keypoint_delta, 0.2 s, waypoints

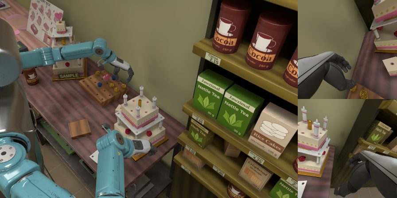R -15 814 563, -9 96 25, 96 1 30, 78, tips 15 0 124, 21 93 125, 4 93 125. L -109 863 1071, 0 100 0, -99 0 -12, 34, tips 15 -22 124, 24 -72 125, 6 -72 125. Base. Camera 1007, 2 68 73, 100 -3 0

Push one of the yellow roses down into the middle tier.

R500500500496500499504500501t500500500i500500500m500499500 L496533537494500497503501501t500500500i500500500m500500500 B500500500
